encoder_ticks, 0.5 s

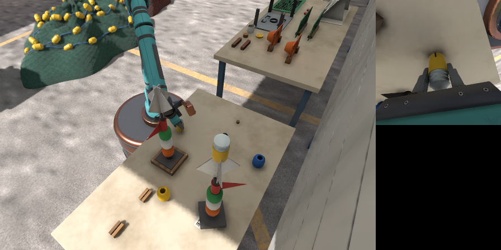R joints 63 -10 143 27 55 -117, 297 -281 48, 30 23 -93, -60 80 1, 42. Camera 529 -1069 981, -15 64 -75, 98 19 -4
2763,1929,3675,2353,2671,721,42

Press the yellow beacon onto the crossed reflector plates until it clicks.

2769,1836,3577,2328,2783,915,32
